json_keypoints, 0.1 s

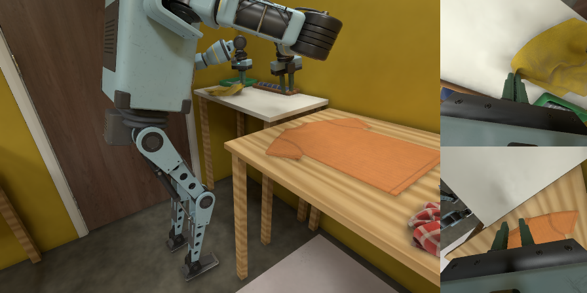R 447 -233 902, 18 1 -98, 92 -35 17, 23. L 522 160 870, 7 0 -100, -22 98 -1, 2. Base. Camera -293 -889 1127, 46 77 -44, 84 -54 -6
{"right": {"points": [425.5, -233.6, 1019.8, 427.2, -225.2, 898.2, 466.7, -240.3, 905.2]}, "left": {"points": [513.0, 159.7, 989.5, 519.4, 170.9, 869.7, 524.3, 148.9, 870.0]}, "base": [0.0, 0.0, 0.000]}

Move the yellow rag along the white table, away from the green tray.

{"right": {"points": [425.5, -233.5, 1019.7, 427.2, -225.2, 898.1, 466.7, -240.2, 905.2]}, "left": {"points": [510.6, 129.0, 995.4, 518.3, 139.8, 875.6, 523.1, 117.0, 876.1]}, "base": [-0.1, 0.2, 0.001]}
